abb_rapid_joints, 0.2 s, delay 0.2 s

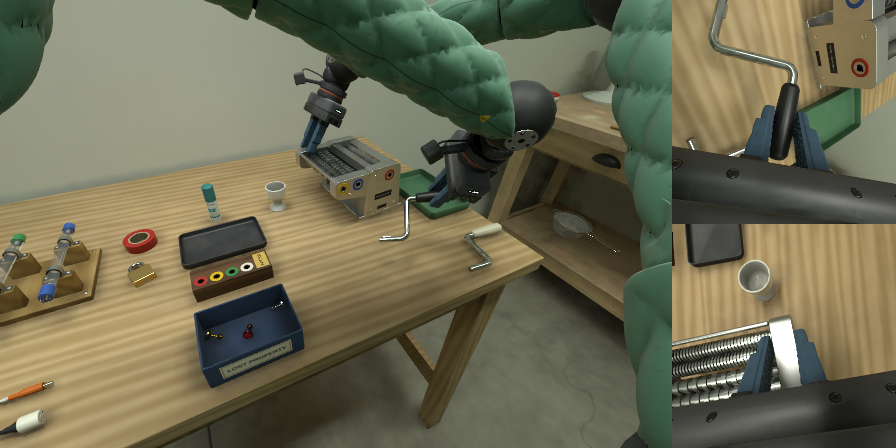R joints -54 146 43 84 -26 64 -83, 870 -193 129, -11 49 -86, 97 22 0, 24. L joints 127 -14 -107 98 -85 74 1, 569 -371 128, 50 7 -86, 82 -33 46, 22. Torso joints 525. Camera 146 -33 438, 76 -24 -60, -31 -95 0
T_ROB_R: MoveAbsJ [-54.5,146.2,43.2,84.4,-25.6,63.6,-82.6], vmax, fine, tool0;
T_ROB_R: g_MoveTo 23.8;
T_ROB_L: MoveAbsJ [127.3,-14.1,-106.6,98.4,-85.0,74.5,1.1], vmax, fine, tool0;
T_ROB_L: g_MoveTo 21.8;
Set_torso [524.9];

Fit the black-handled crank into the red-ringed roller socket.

T_ROB_R: MoveAbsJ [-54.5,146.2,43.2,84.4,-25.6,63.5,-82.6], vmax, fine, tool0;
T_ROB_R: g_MoveTo 0.3;
T_ROB_L: MoveAbsJ [129.4,-12.2,-107.5,105.1,-100.1,65.8,1.9], vmax, fine, tool0;
T_ROB_L: g_MoveTo 0.4;
